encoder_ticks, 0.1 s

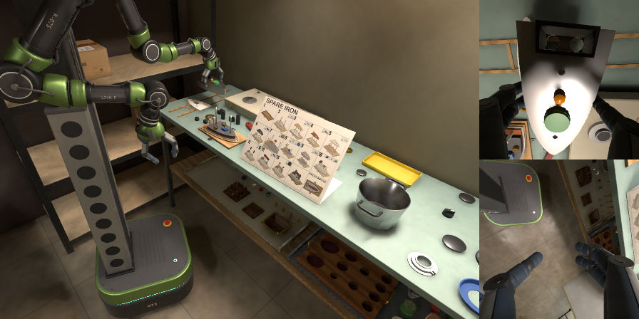R joints -3 -48 130 0 -104 0, 161 -214 165, 31 1 -95, 95 4 31, 49, tips 0 -34 146, 12 32 147, -12 32 147. L joints 31 11 79 10 -52 165, 537 479 143, 0 0 -100, 95 32 0, 92, tips 0 55 145, 12 -56 147, -12 -53 146. Torso joints 839. Base. Camera 97 -1095 775, 30 75 -59, 94 -34 4
2017,1499,3531,2049,863,2053,49,0,-34,146,12,32,147,-12,32,147,2398,2178,2951,2158,1457,3924,92,0,55,145,12,-56,147,-12,-53,146,839,0,0,2048

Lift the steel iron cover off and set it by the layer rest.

2034,1500,3529,2044,863,2036,50,0,-34,146,12,33,147,-12,33,147,2395,2176,2956,2154,1456,3928,77,0,37,145,12,-41,147,-12,-39,147,839,-6,25,2031
